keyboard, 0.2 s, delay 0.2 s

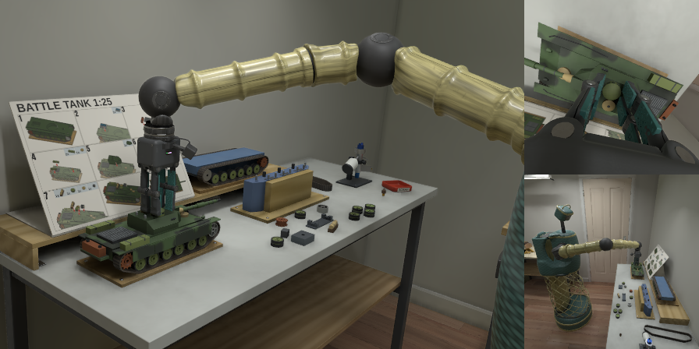R -201 381 1096, 0 100 0, -53 0 -85, 32. Camera 512, 2 26 96, 100 -7 0

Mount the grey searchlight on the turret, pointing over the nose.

> d29 r7 w19 q2
